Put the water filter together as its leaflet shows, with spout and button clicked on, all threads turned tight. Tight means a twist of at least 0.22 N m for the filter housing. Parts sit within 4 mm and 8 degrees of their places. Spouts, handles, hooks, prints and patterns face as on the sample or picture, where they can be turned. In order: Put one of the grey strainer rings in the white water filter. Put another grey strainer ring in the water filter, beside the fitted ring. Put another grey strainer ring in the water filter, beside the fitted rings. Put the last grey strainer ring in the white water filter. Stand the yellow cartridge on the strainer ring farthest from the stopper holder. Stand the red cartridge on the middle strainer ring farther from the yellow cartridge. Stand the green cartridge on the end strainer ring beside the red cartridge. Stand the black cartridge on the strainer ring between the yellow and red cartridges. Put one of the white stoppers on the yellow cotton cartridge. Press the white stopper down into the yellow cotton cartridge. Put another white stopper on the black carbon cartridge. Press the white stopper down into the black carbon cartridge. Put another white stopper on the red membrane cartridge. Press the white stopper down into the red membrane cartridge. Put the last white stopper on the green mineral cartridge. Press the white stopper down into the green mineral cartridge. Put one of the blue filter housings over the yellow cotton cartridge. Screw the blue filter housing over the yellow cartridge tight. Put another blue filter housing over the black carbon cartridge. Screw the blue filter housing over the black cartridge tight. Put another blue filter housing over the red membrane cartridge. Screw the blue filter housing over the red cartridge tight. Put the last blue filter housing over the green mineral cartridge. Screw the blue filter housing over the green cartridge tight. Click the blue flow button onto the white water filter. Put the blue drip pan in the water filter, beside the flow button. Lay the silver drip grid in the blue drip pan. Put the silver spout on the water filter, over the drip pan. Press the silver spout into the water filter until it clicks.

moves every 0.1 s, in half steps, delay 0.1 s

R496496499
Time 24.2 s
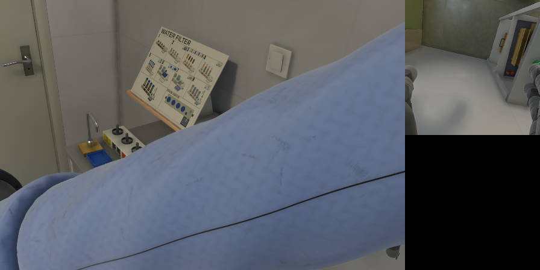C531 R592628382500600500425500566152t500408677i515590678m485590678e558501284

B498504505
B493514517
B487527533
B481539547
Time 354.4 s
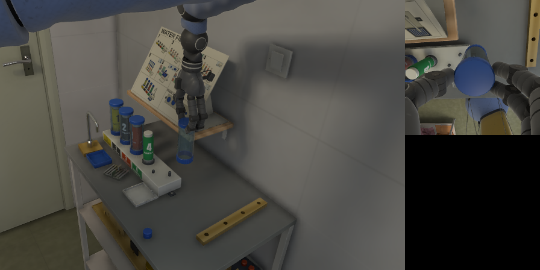C531 R499631490498600505555505417049t500465676i515536678m485536678e539502394

R425458540500460500500
R429458546500462500500e463472557
R432462551500462500500e459470561
R435466555500460500500
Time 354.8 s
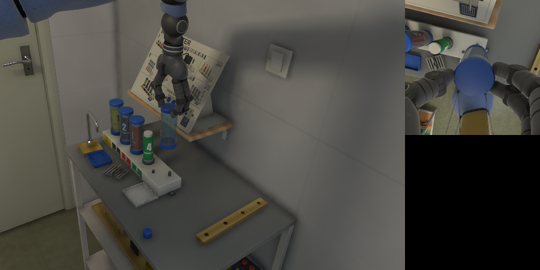C531 R484623499497600504577505436049t500465676i515536678m485536678e532496405

R437474557500460502500
R439482558500462502500
R446494553500464500500
R453504544500468500500
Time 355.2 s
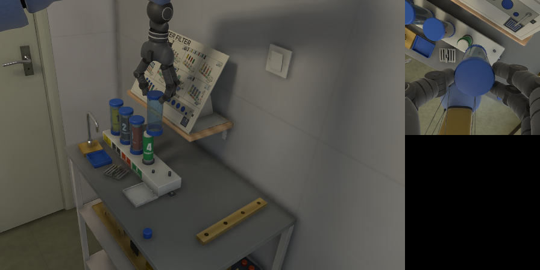C531 R472619512496600502592505460049t500465676i515536678m485536678e522491418

R467508530502476500500
R480506515502484500500
R491502505502492500500
hold
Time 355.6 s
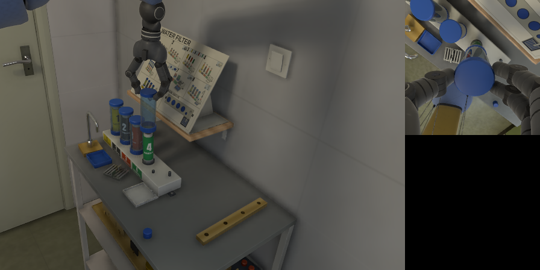C531 R466621517495600501597505476049t500465676i515536678m485536678e516491426

hold
hold
R495504503501500496500
R497514508
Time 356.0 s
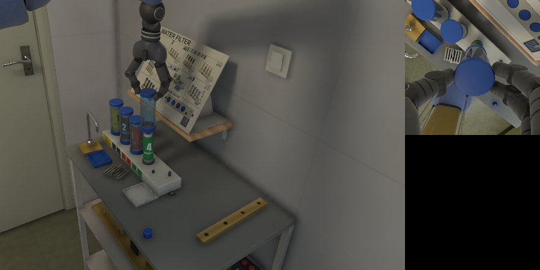C531 R466622518495600502597505476049t500465676i515536678m485536678e516492427

R497526506503500496500
R498534500502500498500
R498546498e498530512
R498558498e496534516
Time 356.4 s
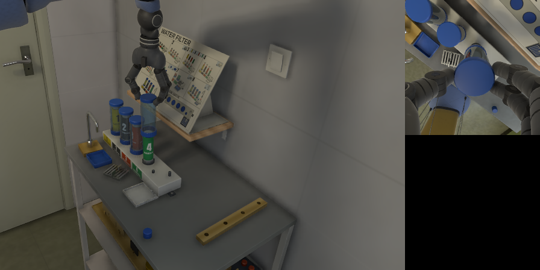C531 R466628519497600503597503477049t500465676i515536678m485536678e515494429

R498566498
R496564499
R496564499
R496560499
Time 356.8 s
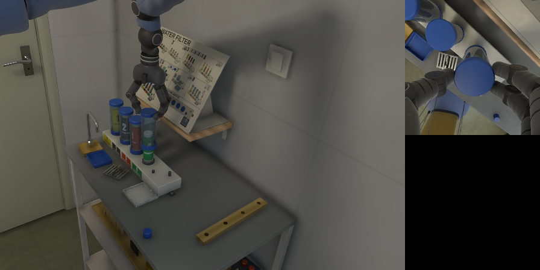C531 R466643519497600502597503476049t500465676i515536678m485536678e514502432

R496548497
R498532498
R498514498
hold
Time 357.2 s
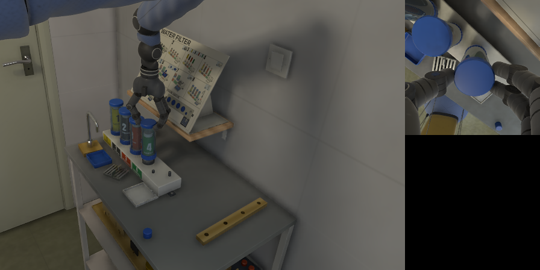C531 R466653519497600503597503477049t500465676i515536678m485536678e513509434

hold
R496502497
R497510495
R499514496
